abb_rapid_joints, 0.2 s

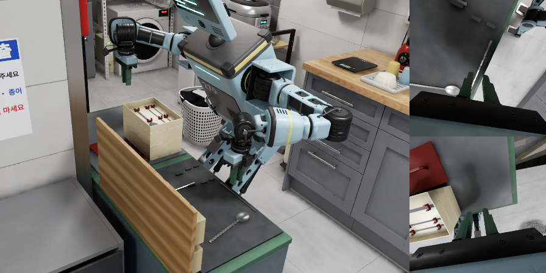R joints 132 52 -79 120 104 -102 -108, 432 -223 207, 0 1 -100, -3 -100 -1, 24. L joints 125 93 -95 127 89 -89 -48, 359 438 80, 0 0 -100, -99 -14 0, 22. Torso joints 325. Base. Camera 1186 1276 903, -54 -68 -49, -80 59 8
T_ROB_R: MoveAbsJ [131.7,51.7,-79.2,119.5,104.3,-102.3,-108.4], vmax, fine, tool0;
T_ROB_R: g_MoveTo 24.1;
T_ROB_L: MoveAbsJ [125.2,93.3,-94.6,127.5,88.8,-88.7,-47.7], vmax, fine, tool0;
T_ROB_L: g_MoveTo 22.1;
Set_torso [325.2];
Set_base [0.0,0.0,0.0];

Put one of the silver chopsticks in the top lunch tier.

T_ROB_R: MoveAbsJ [131.6,51.8,-79.1,119.5,104.2,-102.7,-110.0], vmax, fine, tool0;
T_ROB_L: MoveAbsJ [123.9,95.6,-94.9,126.3,87.6,-87.5,-58.6], vmax, fine, tool0;
Set_base [0.2,0.0,0.0];
